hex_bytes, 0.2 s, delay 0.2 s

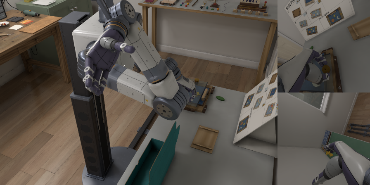R -71 295 499, 39 -5 -92, -77 53 -36, 96, tips 15 -12 123, 21 106 124, 4 106 125, -13 107 122, -28 104 102. L 239 887 1141, 0 100 -1, -100 0 8, 26, tips 14 -26 125, 24 -67 125, 7 -67 125, -10 -40 66, -21 -39 60. Base. Camera 940, -2 59 81, 100 3 0

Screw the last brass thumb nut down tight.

800800800800800800000800800800800800800800800800800800800800800800800800800800800800C9F8008008008008008007FF7DB7F8800800800800800800800800800
